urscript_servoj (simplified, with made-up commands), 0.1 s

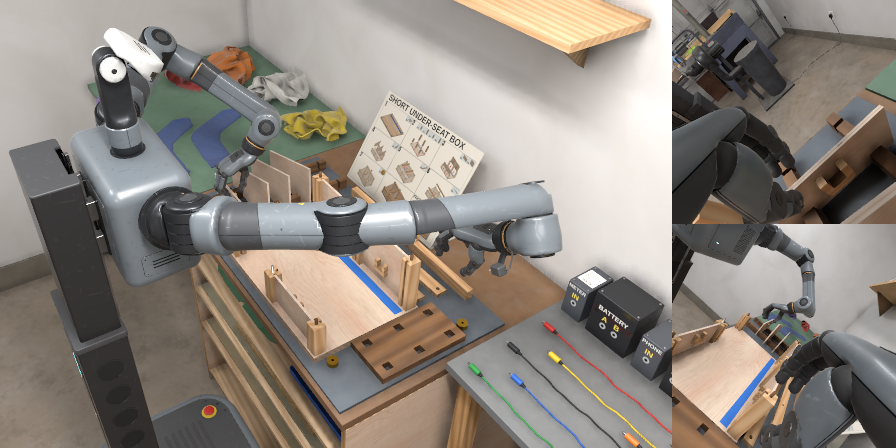R joints 87 70 -92 33 161 -115 -107, 545 -447 301, -5 31 -95, -17 93 31, 46, tips 17 16 123, 26 78 125, 6 78 125, -13 40 66. L joints 89 75 -112 105 -63 88 28, 365 251 119, -1 1 -100, 99 -14 -1, 24, tips 17 -26 123, 25 -67 124, 6 -67 124, -14 -67 121. Torso joints 708. Base. Camera -204 -1165 1196, 42 66 -62, 84 -54 1
right: servoj([1.5161, 1.2210, -1.6074, 0.5816, 2.8107, -2.0052, -1.8685])
right: rq_move(133)
right: set_thumb([0.017, 0.016, 0.123])
right: set_index([0.026, 0.078, 0.125])
right: set_middle([0.006, 0.078, 0.125])
right: set_ring([-0.013, 0.040, 0.066])
left: servoj([1.5574, 1.3021, -1.9610, 1.8364, -1.1050, 1.5343, 0.4895])
left: rq_move(191)
left: set_thumb([0.017, -0.026, 0.123])
left: set_index([0.025, -0.067, 0.124])
left: set_middle([0.006, -0.067, 0.124])
left: set_ring([-0.014, -0.067, 0.121])
set_torso([0.708])
set_base([0.000, 0.000, 0.0000])

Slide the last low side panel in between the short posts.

right: rq_move(134)
right: set_index([0.027, 0.078, 0.125])
right: set_ring([-0.013, 0.040, 0.067])
left: servoj([1.5225, 1.2794, -1.9682, 1.8167, -1.1228, 1.5012, 0.4823])
left: set_index([0.026, -0.068, 0.125])
left: set_ring([-0.015, -0.067, 0.121])
